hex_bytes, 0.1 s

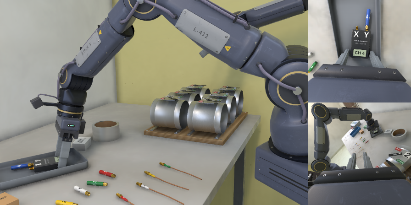R 165 55 1000, -62 38 -68, -49 49 72, 22. L -260 321 793, -23 97 -10, -39 0 92, 64. Camera 342, -1 21 98, 100 3 0

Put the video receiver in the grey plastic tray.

800800800800800800CDD8117F87A68008008006B0
